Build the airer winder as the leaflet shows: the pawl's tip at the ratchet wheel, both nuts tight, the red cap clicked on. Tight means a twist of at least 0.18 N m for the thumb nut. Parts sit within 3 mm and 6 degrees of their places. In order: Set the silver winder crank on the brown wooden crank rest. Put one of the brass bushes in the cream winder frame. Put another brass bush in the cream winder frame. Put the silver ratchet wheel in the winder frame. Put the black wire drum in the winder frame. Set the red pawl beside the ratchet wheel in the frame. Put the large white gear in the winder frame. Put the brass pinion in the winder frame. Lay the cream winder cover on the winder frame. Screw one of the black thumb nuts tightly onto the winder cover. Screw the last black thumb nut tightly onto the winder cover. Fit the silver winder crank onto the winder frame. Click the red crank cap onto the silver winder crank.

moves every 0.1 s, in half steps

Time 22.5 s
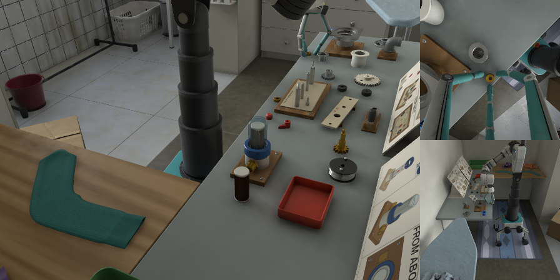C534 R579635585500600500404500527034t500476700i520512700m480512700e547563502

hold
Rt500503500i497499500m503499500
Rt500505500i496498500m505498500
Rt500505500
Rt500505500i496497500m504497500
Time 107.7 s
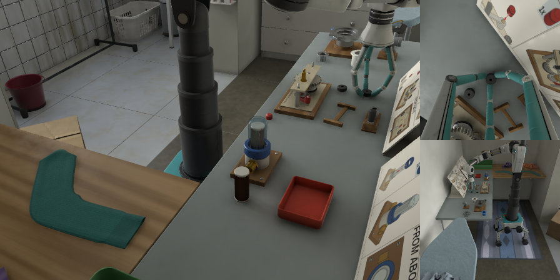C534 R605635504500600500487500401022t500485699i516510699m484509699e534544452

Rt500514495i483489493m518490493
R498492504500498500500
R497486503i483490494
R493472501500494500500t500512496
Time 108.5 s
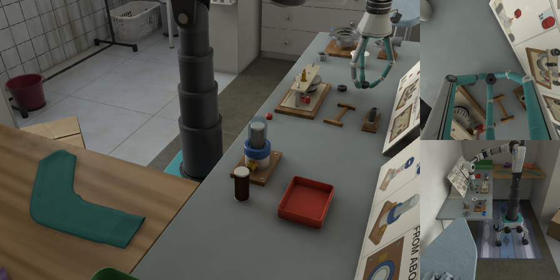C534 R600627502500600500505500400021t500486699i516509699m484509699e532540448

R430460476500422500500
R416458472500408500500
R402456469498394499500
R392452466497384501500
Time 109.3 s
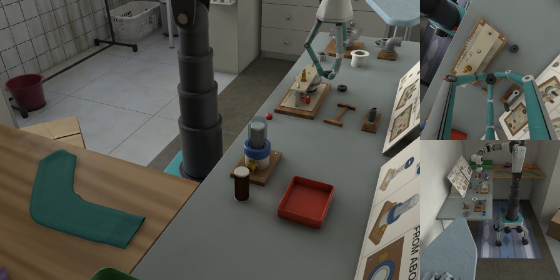C534 R569613491502600500595498470021t500486699i516509699m485510699e511528428

R406458470499394502500
R417464475499408502500
R429470478499422502500
R442484483499436502500i482491493m516490494
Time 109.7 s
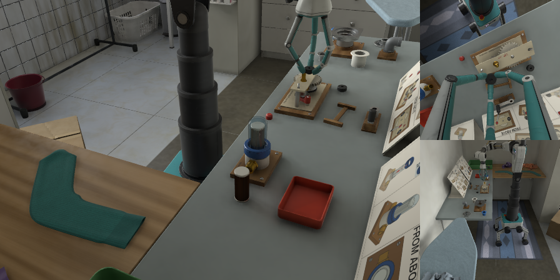C534 R556607487501600501598498520021t500486699i516509699m485510699e498523421

R455498487499450502500
R469510491499464502500
R480518496499478502500
R490518498
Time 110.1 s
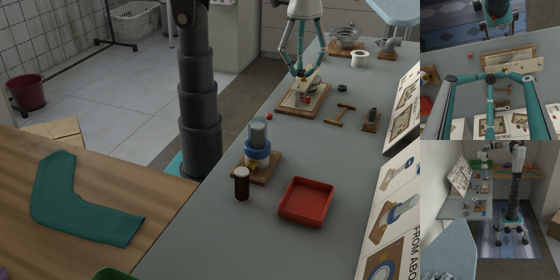C534 R551609485501600501592499540021t500486699i515510699m485509699e493523419

hold
R498504504
hold
hold
hold
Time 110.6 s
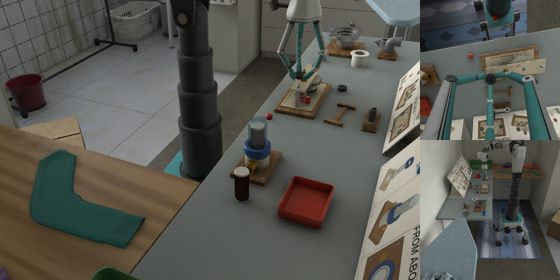C534 R550610485500600501592500540021t500486699i515510699m485509699e492523420

R498508504
R498516504497500501500
R497522503
R499520502i483489494m518491494
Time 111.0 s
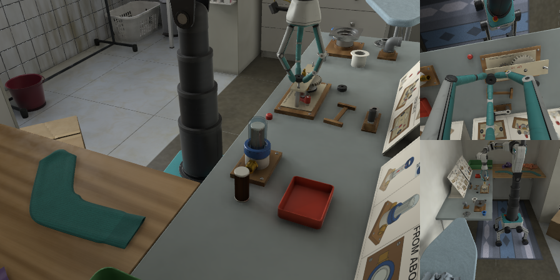C534 R550613485500600500592500540021t500486699i515510699m485509699e493524420

R499518502
R499516502
R499512502
hold
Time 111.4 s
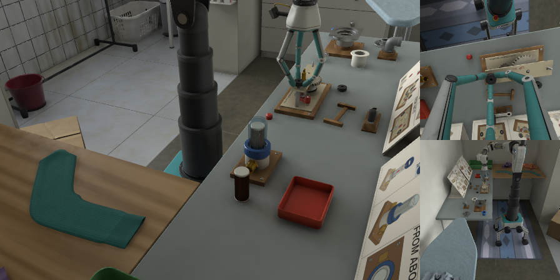C534 R550616485500600500592500540021t500485699i516509699m485510699e494526420

hold
hold
R498498504500520500500
R498498504500544500500
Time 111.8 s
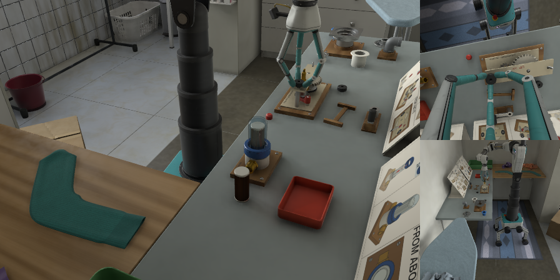C534 R550616485500600500593500536021t500485699i516509699m485510699e493526420

R498498506500582500500e494504499
R498498506501612498500t500511497i482491493m517489493
R499498506501634498500
R499498506500642500500
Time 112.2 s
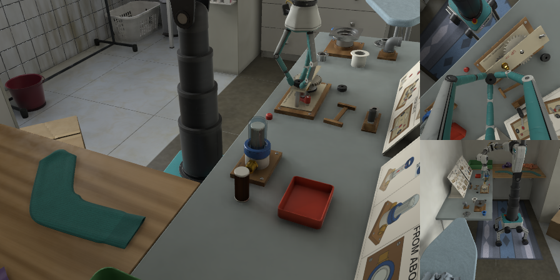C534 R550616485500600500597500476021t500485699i516509699m485509699e493527420

R499500506500646500500
R500498504500646500500e494508499
R500500504500646500500
R500498504500646500500
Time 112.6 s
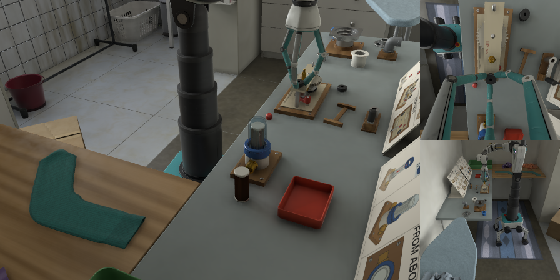C534 R551616486500600500550500413021t500485699i516509699m485509699e493529420

R500498504500648500500
R501498503498648499500
R501498503498648499500
R501498503498646499500i481492493m517492493
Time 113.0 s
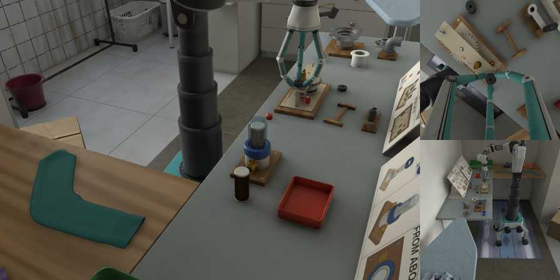C534 R551616486500600500470500405021t500485699i516509699m485509699e492532421

R502500501500646500500e489512500
R502498501500646500500
R500498500500646500500
R500498500498648499500
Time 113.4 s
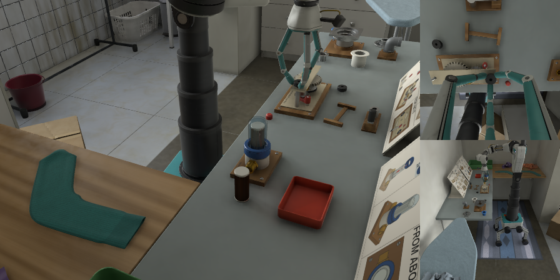C534 R551616486500600500410500456021t500485699i516509699m485509698e492534421

R498498499498648499500
R498500499498648499500
R498498499500646500500e486512498
R498498499500646500500
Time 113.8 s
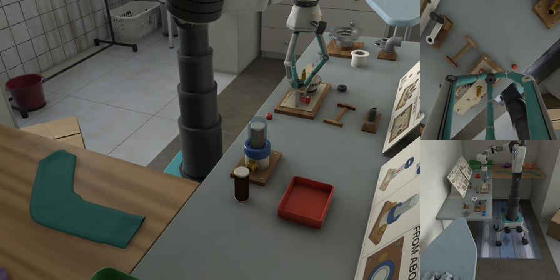C534 R551616485500600500407500536021t500485699i515509699m485510698e490537422

R497498501500646500500
R496498500500646500500
R495498502500646500500
R495498502500648500500e487512501
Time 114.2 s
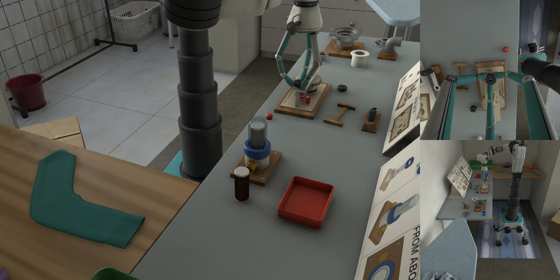C534 R551616485500600500462500593021t500485699i515509699m485510698e489540422

R495500502500648500500m517490493
R497498503498644499500
R497498503498622499500
R497498503500594500500
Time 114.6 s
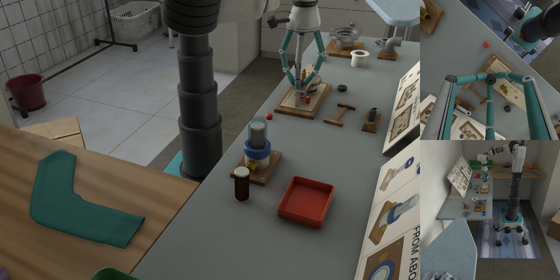C534 R551616485500600499536500593021t500485699i515510699m484509699e488542423

R497498503500558500500
hold
hold
hold
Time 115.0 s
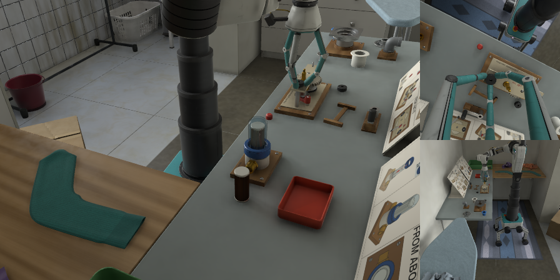C534 R551616485500600500553500585021t500486699i515510699m484510699e488544423

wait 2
R500496504t500506498i491495497m509495497
R500492504500496500500t500499500i500500501m500500501
R500490504500480500500i501500500m499500500
R500490504500456500500t500499500i501501500m499501500
R500492504500418500500t500499500i502501499m499501499
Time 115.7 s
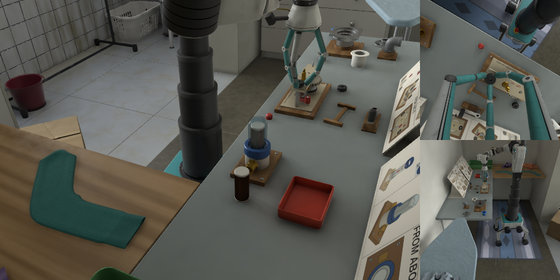C534 R551615485500600500545500589025t500483699i516511699m482510699e488543423

R501494503500386500500t500498500m498502500e501478494
R501496503500364500500t500492500i504502500m496503500
R501498503500354500500t500491500i503501501
R501498503500352500500t500495500i503500501m498500501
